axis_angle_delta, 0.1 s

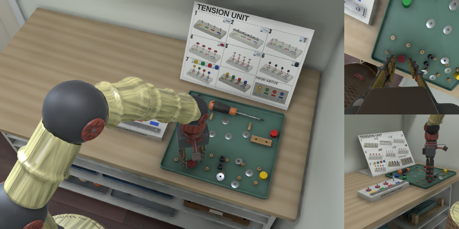R 520 -85 50, 1 0 -100, 72 -70 1, 39. Camera 35 -401 1153, 44 35 -83, 60 -80 -3

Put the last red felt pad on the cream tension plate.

position: 0.0 0.1 -0.6
